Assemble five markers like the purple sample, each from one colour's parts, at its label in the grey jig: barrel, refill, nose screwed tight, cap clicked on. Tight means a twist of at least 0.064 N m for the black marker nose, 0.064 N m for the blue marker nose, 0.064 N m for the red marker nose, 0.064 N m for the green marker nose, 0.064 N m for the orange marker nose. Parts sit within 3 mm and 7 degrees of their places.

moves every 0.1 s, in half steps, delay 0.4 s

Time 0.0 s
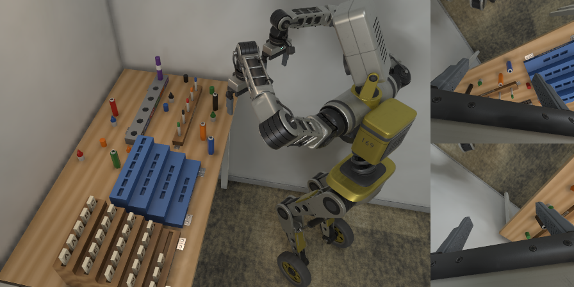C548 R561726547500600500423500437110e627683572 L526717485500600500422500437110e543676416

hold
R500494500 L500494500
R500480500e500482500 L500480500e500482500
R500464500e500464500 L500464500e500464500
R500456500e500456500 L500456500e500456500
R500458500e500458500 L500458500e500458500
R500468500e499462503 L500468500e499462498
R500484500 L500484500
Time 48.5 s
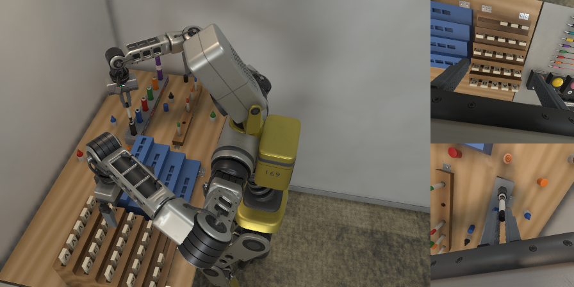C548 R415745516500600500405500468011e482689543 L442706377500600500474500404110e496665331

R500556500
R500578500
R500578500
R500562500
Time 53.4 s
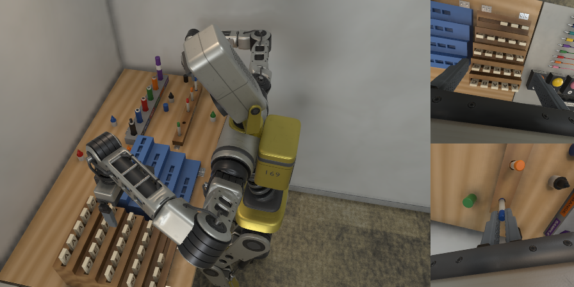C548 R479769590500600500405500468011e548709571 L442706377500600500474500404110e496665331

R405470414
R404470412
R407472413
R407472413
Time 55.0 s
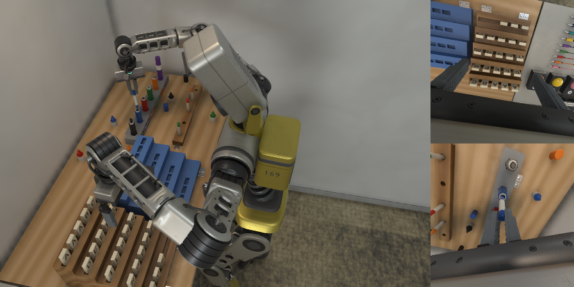C548 R419745535500600500405500468011e489691551 L442706377500600500474500404110e496665331

R499508503
R499516503
R499524503
R500534500
R500556500
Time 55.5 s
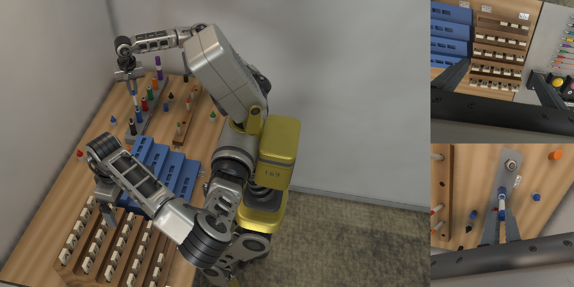C548 R419745535500600500405500468011e489691551 L442706377500600500474500404110e496665331

R500576500
R500576500
R500562500e496520500
R500536500
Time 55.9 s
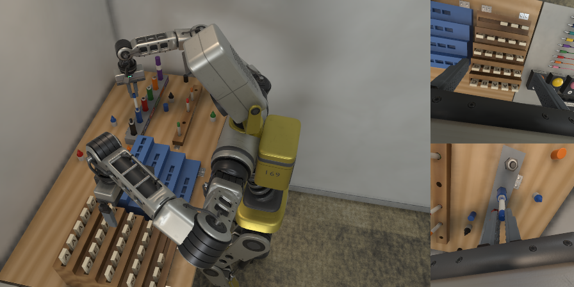C548 R419750535500600500405500468011e489693552 L442706377500600500474500404110e496665331

hold
hold
hold
R500500500500500500523
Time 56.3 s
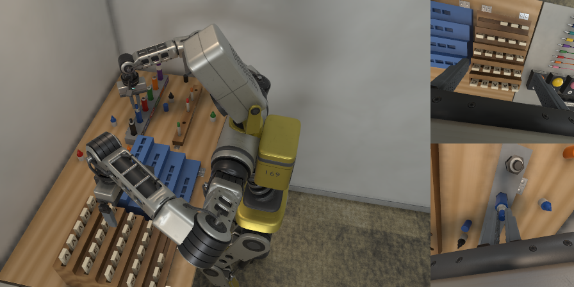C548 R419765535500600500405500468011e488699552 L442706377500600500474500404110e496665331

hold
hold
hold
R503488501
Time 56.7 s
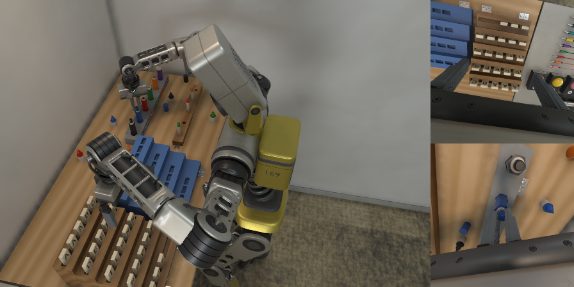C548 R419767535500600500405500468016e488700552 L442706377500600500474500404110e496665331

R508470502
R528464509
R559474521500500500503
R584490532
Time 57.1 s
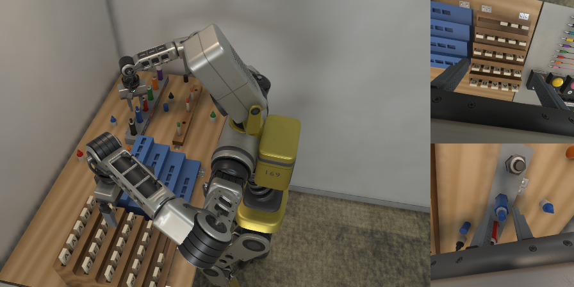C548 R419767535500600500405500468034e488700552 L442706377500600500474500404110e496665331

R600504536
R608512538
R611514539
R610514537
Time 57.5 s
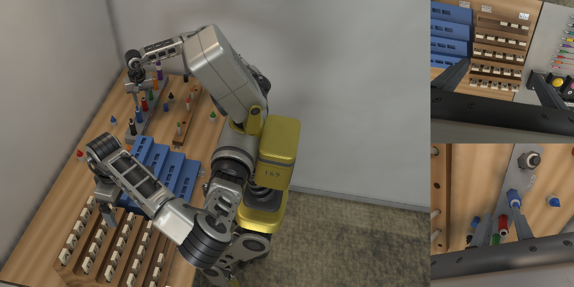C548 R428761538500600500405500468037e494697557 L442706377500600500474500404110e496665331

R606514535
R594514533
R576510527
R551506516
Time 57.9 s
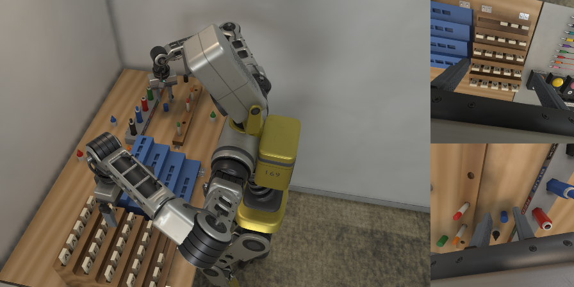C548 R451763546499600500405499468037e516699568 L442706377500600500474500404110e496665331

R523502507
hold
hold
hold
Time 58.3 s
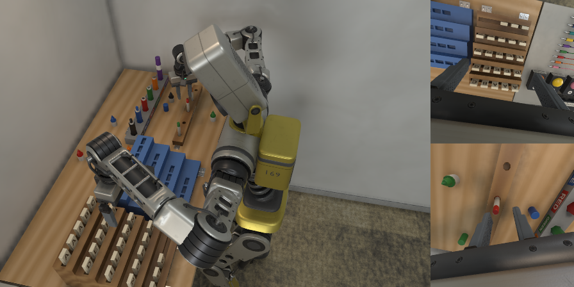C548 R470765553499600500405500468037e538705572 L442706377500600500474500404110e496665331

R498518501
R498534501
R500532500
R499520498500500500471
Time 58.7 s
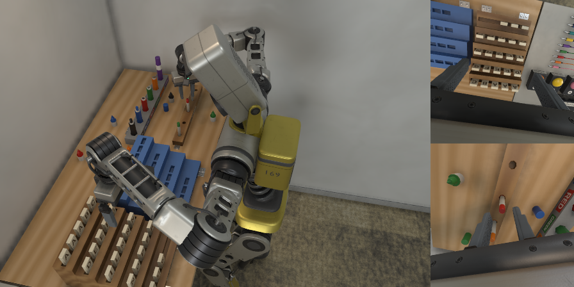C548 R471765553500600500405500468037e541706572 L442706377500600500474500404110e496665331

R499510498
R500504500
hold
R501496502
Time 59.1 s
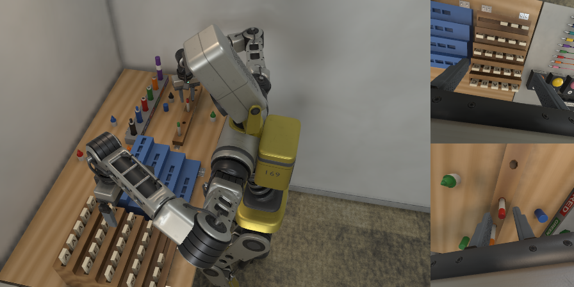C548 R471771553500600500405500468037e540707572 L442706377500600500474500404110e496665331

R500472500500500500496
R496446500e503482498
R481442499e484480500
R459452501e460474498
R428460500e427466494
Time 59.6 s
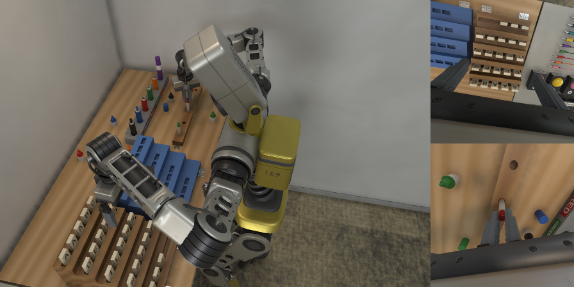C548 R471772553500600500405500468011e540707572 L442706377500600500474500404110e496665331

R399456501
R388454499
R388454499
R389454500
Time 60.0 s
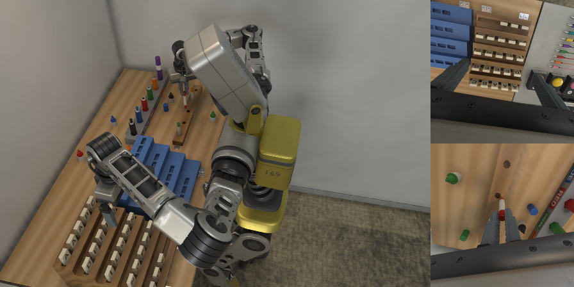C548 R467761553500600500405500468011e537703572 L442706377500600500474500404110e496665331

R393458500
R409474500
R428492500
R462500502
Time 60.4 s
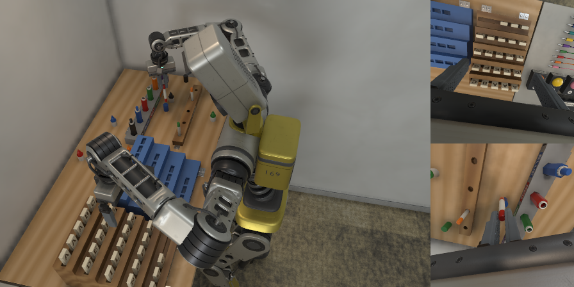C548 R444751553501600500405501468011e515695567 L442706377500600500474500404110e496665331

R488500503
hold
hold
R501510502
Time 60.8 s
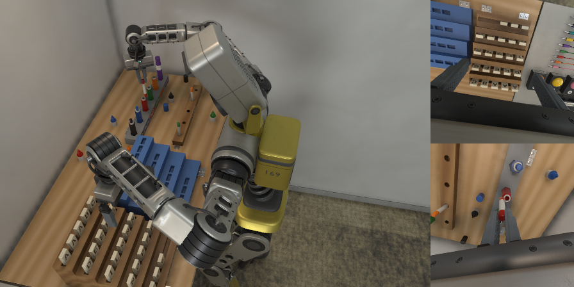C548 R424745553501600500405500468011e496693557 L442706377500600500474500404110e496665331

R500518504
R500526504
R499532503
R500556500e499514503
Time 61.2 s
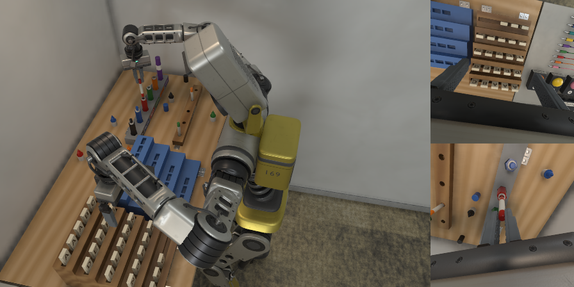C548 R423745553500600500405500468011e495693556 L442706377500600500474500404110e496665331

R500578500
R500578500
R500562500
R500534500
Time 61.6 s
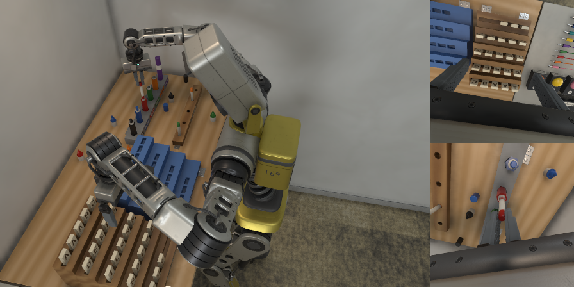C548 R423749554500600500405500468011e495695557 L442706377500600500474500404110e496665331

hold
hold
R500500500500500500523
hold
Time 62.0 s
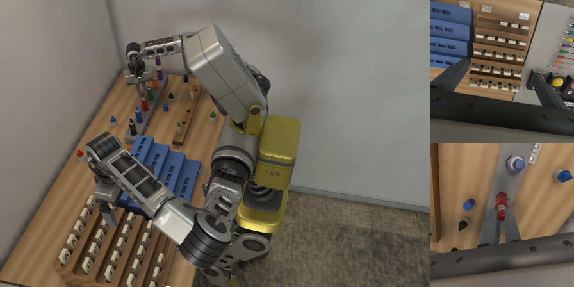C548 R423765554500600500405500468011e494700558 L442706377500600500474500404110e496665331

hold
hold
R502496499
R505480497
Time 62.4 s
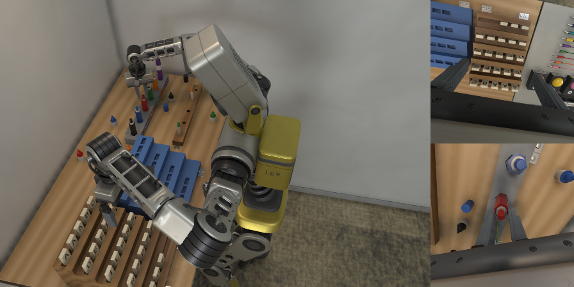C548 R423767554500600500405500468033e494701558 L442706377500600500474500404110e496665331

R511466491
R531470470500500500503
R554484450
R573498434
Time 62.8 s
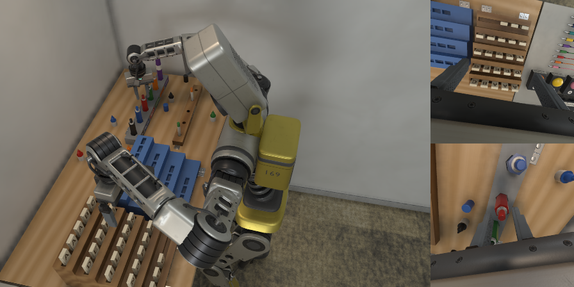C548 R423766554500600500405500468034e494701558 L442706377500600500474500404110e496665331

R583508424
R588514421e547494521
R588514421
R585514420
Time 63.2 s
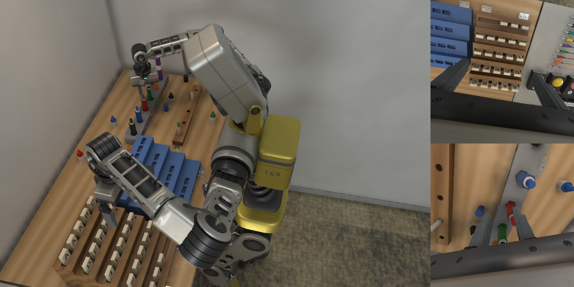C548 R429761548500600500405500468037e500698561 L442706377500600500474500404110e496665331

R581514425
R567512437
R551508452
R529504474
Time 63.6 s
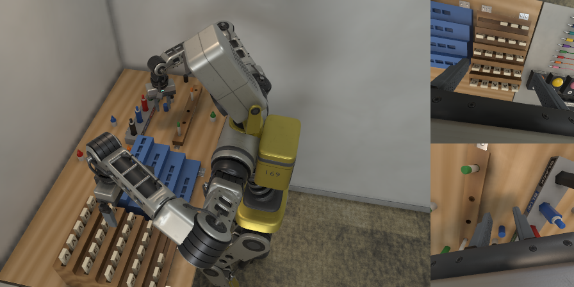C548 R450763529500600501405500468037e510697566 L442706377500600500474500404110e496665331

hold
R502502499
hold
R500504500
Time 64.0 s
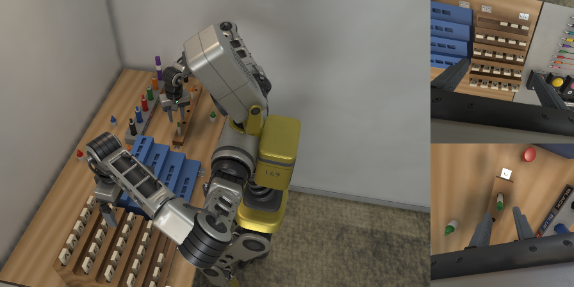C548 R463766517500600501405500468037e513698567 L442706377500600500474500404110e496665331

R499516498
R498530497
R499530498
R500520500500500500471e498500501
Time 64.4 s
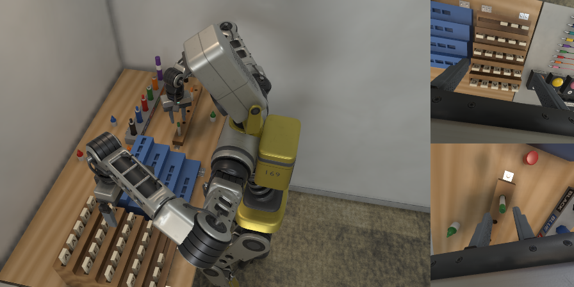C548 R464766516500600500405500468037e513698567 L442706377500600500474500404110e496665331

R500510500
hold
hold
R500496500
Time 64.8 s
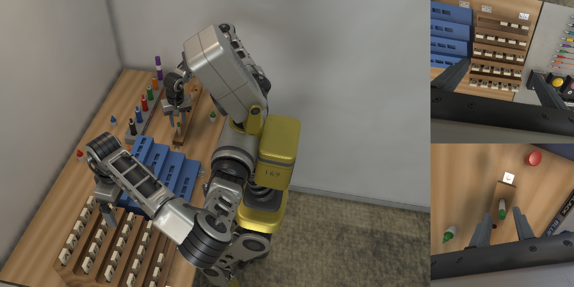C548 R464771516500600500405500468034e512700567 L442706377500600500474500404110e496665331

R500472500498500501496
R499446503
R490446515
R476458535
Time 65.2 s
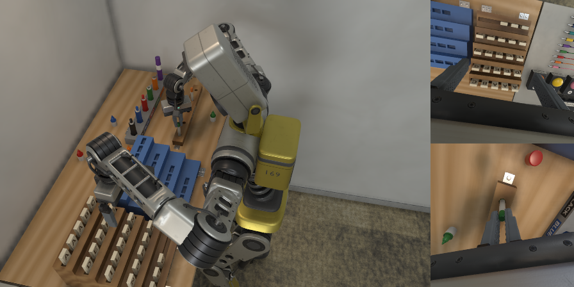C548 R464772516500600500405500468011e512699567 L442706377500600500474500404110e496665331

R455466566
R438466592
R432464605e499492498
R432464605e487488494
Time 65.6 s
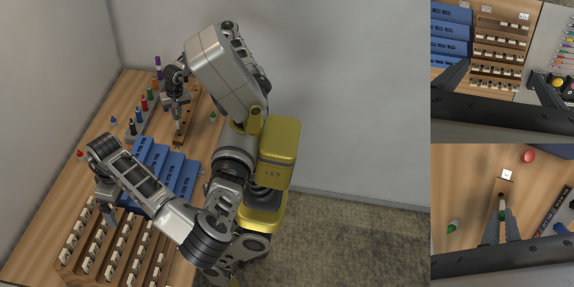C548 R462762518500600500405500468011e514697567 L442706377500600500474500404110e496665331

R430464606e475488489
R430466606e463490485
R430466606
R433470600
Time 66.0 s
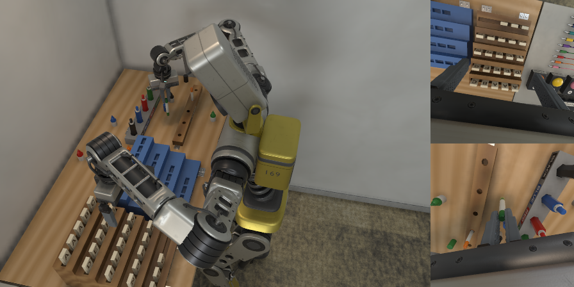C548 R449754538500600499405500468011e516696567 L442706377500600500474500404110e496665331

R443480585
R455492566
R474498539
hold
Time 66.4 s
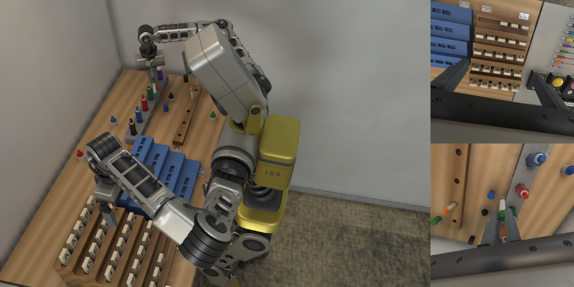C548 R434747561500600499405500468011e508694564 L442706377500600500474500404110e496665331

hold
hold
R500508500
R500516500
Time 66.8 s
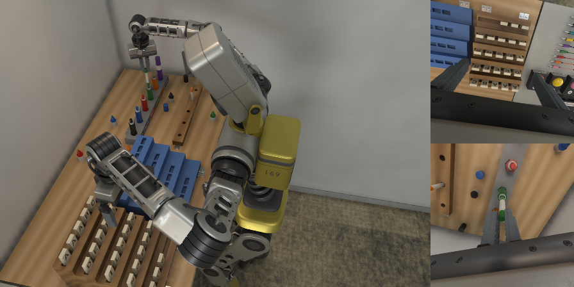C548 R427745572500600499405500468011e498694559 L442706377500600500474500404110e496665331

R500526500
R500534500
R500558500
R500576500
